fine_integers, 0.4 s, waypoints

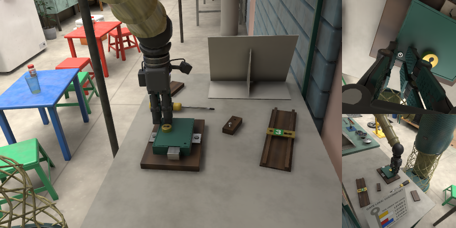R 650 -14 861, -1 0 -100, -14 -99 0, 16. Camera 638 -699 1276, 4 85 -52, 99 -10 -8
64999,-1419,86109,31308,-2231,-81,1608

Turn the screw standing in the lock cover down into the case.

65089,-2119,85981,30070,9191,-193,1590
